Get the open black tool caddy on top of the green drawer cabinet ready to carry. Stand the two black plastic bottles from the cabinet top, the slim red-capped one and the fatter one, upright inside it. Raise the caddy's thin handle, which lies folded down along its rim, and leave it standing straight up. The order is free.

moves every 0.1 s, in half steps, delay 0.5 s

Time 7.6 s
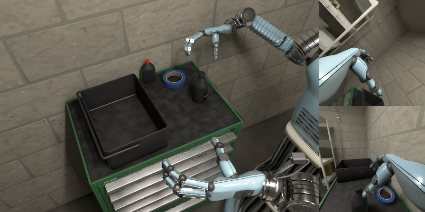C549 R540681477486579441402479496098t516532629i525646628m506646627r489647622l472650606e646687486 L515634329451498587587504549108t516477626i525345627m507345627r489344622l472344603e618696306

hold
hold
hold
R500516492
R495534485
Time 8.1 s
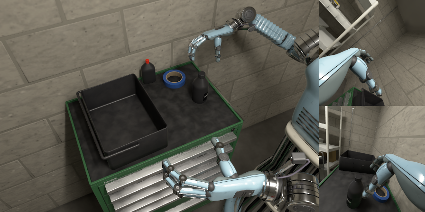C549 R543685477490589455403481483098t516532629i525646628m506646627r489647622l472650606e647685488 L515634329451498587587504549108t516477626i525345627m507345627r489344622l472344603e618696306

R493550476
R492564472
R491572467
R491572467t500501499i500495500m500495500r500495500l500495500
R492564470t500505498
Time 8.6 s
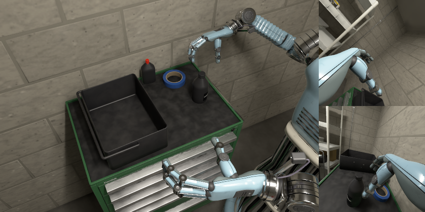C549 R543689476490589455403481483098t516532629i525646628m506646627r489647622l472650606e648687486 L515634329451498587587504549108t516477626i525345627m507345627r489344622l472344603e618696306

R493554474t500511499i500491500m500490500r500490500l500490500
R496542479500500500500i500488500m500488500r500488500l500488500
R498530483i500488500m500488500r500488500l500489500
R498516491t500505499i500488500m500488500r500488500l500489499
Rt500492498i500500501m500500501r500495500l500496499
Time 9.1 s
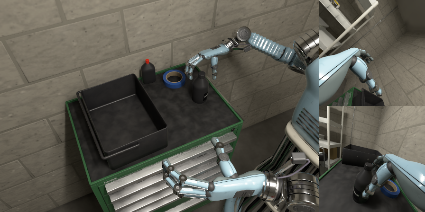C549 R540707467490589455403481484092t516534628i525642628m506642627r489643622l472645606e648696476 L515634329451498587587504549108t516477626i525345627m507345627r489344622l472344603e618696306

Rt500497499i500498500m500501500
Rt500502501i499496501m500499500
Rt500507502i499493500m500496500
hold
R502500500t500507501i500491500m500495500r500498500l500498500
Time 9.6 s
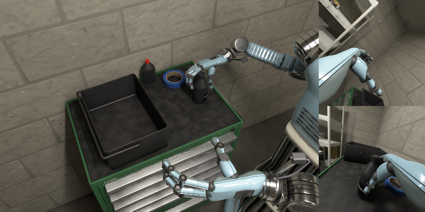C549 R539714464490588455403480484075t516539627i525632627m506630627r489626622l473628606e648698473 L515634329451498587587504549108t516477626i525345627m507345627r489344622l472344603e618696306

hold
hold
hold
R500498500
hold
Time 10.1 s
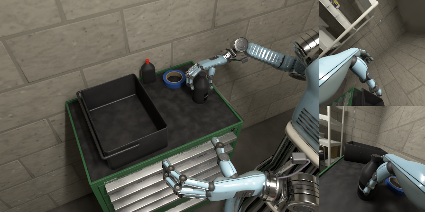C549 R539714464490589455403481484073t516540628i525630628m506629628r489626622l472629606e649698472 L515634329451498587587504549108t516477626i525345627m507345627r489344622l472344603e618696306

R500488500
R498470500
R493446496500502500500e487492520
R481426492500504500500
R465418482500508500500
R449422472500512500500
R439426468500514500500
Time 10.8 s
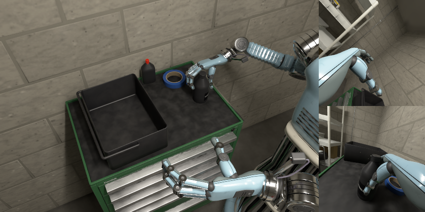C549 R539712464490589455403481484072t516540628i525629628m506628628r489625622l472628606e648698474 L515634329451498587587504549108t516477626i525345627m507345627r489344622l472344603e618696306

R434428465500514502500e415500524
R432434463500516502500e404502516
R429438462500518502500e395498510
R425446459500518502500
R421456458500518502500
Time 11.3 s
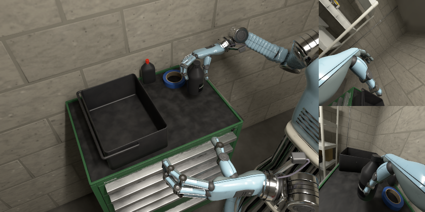C549 R526690458487589456402482493072t516540628i525629628m506628628r489625622l472628606e636695483 L515634329451498587587504549108t516477626i525345627m507345627r489344622l472344603e618696306

R418468455500518500500
R414476454500520500500
R412486452500520502500
R412494452500520502500
R414500452500520500500
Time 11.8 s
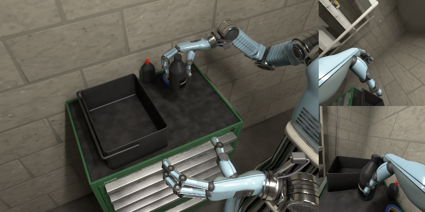C549 R505676447479589459402481509072t516540628i525629628m506628628r489625622l472628606e607694485 L515634329451498587587504549108t516477626i525345627m507345627r489344622l472344603e619696306

R414500452500520500500
R413502450500520502500
R413502450502520502500
R413504450502520500500
R413502450500520500500
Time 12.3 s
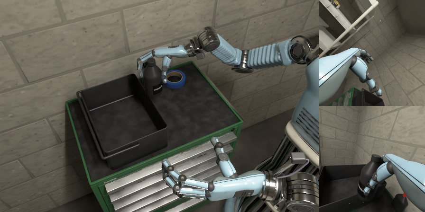C549 R481674435472589463406482528072t516540628i525629628m506628628r489625622l472628606e580691474 L515634329451498587587504549108t516477626i525345627m507345627r489344622l472344603e618696306

R417502451500518500500
R424502455500518502500
R439502462500514502500
R455504472500510500500
R473502482502506500500
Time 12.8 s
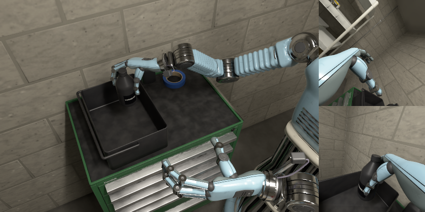C549 R458675424466589469412482544072t516540628i525629628m506628628r489625622l472628606e560686454 L515634329451498587587504549108t516477626i525345627m507345627r489344622l472344603e618696306

hold
hold
hold
hold
hold
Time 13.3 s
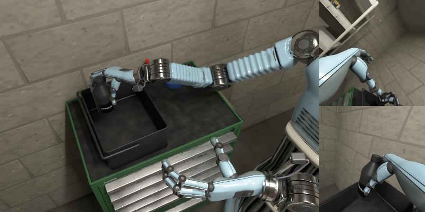C549 R442675416462589474418481555072t516540628i525629628m506628628r489625622l472628606e550679439 L515634329451498587587504549108t516477626i525345627m507345627r489344622l472344603e619696306

hold
R501498496
hold
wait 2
Rt502506500i499493500
R502500500
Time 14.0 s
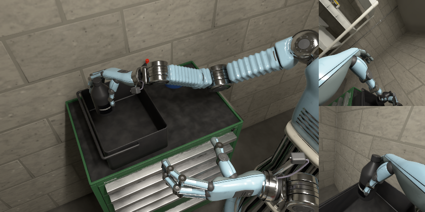C549 R442676415462589474418481554072t516540628i525629628m506628628r489625622l472628606e550679439 L515634329451498587587504549108t516477626i525345627m507345627r489344622l472344603e618696306

R502516500
R502534500
R502556500
R502572500498500502500e523530507
R504584499e525532508
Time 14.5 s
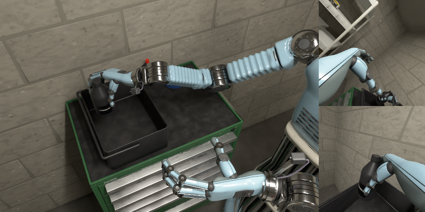C549 R442676415462589474418481554073t516539628i525629628m506628628r489625622l472628606e550679439 L515634329451498587587504549108t516477626i525345627m507345627r489344622l472344603e619696306

R504588501
R502580498
R502568498
R502548500
R502534502
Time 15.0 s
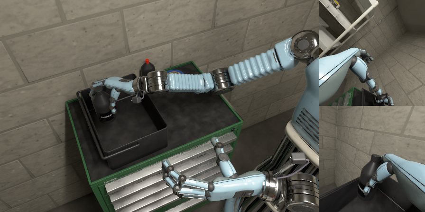C549 R442693415462588473418481554073t517540628i525629628m506628628r489625622l472628606e555686440 L515634329451498587587504549108t516477626i525345627m507345627r489344622l472344603e618696306

R502524500t499506501
R502524498t500504501i500494501m500498500
Rt500501500i500498500m500499500
R502502500t501499500i500501500m500501500r500501500l500501500
Rt501497500i500503500m500503500r500504500l500504500
